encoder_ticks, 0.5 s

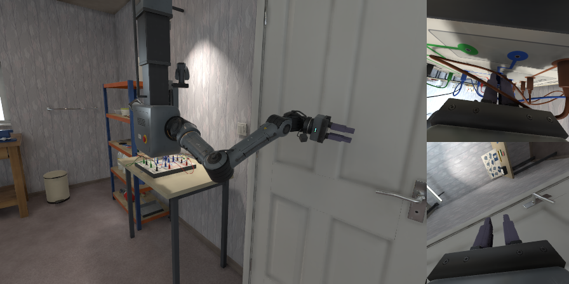R joints -29 69 62 99 -25 -70 1, 382 -847 1233, 31 -94 -16, 19 22 -96, 25. L joints 2 109 -52 103 -31 60 10, 241 465 858, -4 -78 -63, 100 -5 -1, 10. Torso joints 353. Base. Camera -455 -1172 1355, 58 79 -20, 81 -59 2
1723,2838,2752,3179,1765,1251,2064,25,2065,3284,1459,3216,1699,2725,2159,10,353,0,0,2048

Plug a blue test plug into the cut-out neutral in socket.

1722,2838,2752,3180,1766,1251,2064,25,2068,3290,1460,3214,1697,2736,2163,25,354,0,0,2048
